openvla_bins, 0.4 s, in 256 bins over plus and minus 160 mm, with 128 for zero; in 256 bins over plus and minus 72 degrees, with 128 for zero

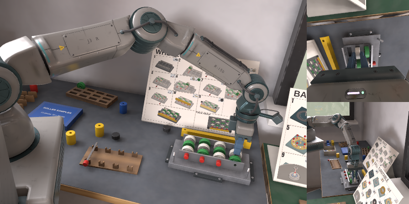R 275 154 935, -6 86 50, -25 48 -84, 13. Base. Camera 648, 7 -87 -50

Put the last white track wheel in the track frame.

128 130 130 128 128 128 65 128 128 128
